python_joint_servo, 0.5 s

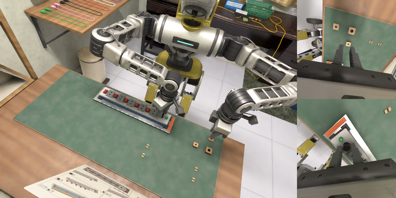R joints 100 16 -102 106 -83 79 -150, 363 -1 79, 0 0 -100, 86 -51 0, 26. L joints 99 53 -92 110 -83 93 -39, 415 214 133, 0 0 -100, 99 -11 0, 18. Torso joints 321. Base. Camera 824 10 728, -62 -11 -78, -31 94 11
right.servo_j([1.746, 0.273, -1.773, 1.856, -1.450, 1.376, -2.619])
right.gripper.move(0.026)
left.servo_j([1.733, 0.917, -1.612, 1.921, -1.448, 1.619, -0.676])
left.gripper.move(0.018)
torso.move(0.321)
base.move(0.000, 0.000, 0.000)

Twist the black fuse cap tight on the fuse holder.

right.servo_j([1.744, 0.274, -1.770, 1.855, -1.451, 1.378, -2.666])
right.gripper.move(0.014)
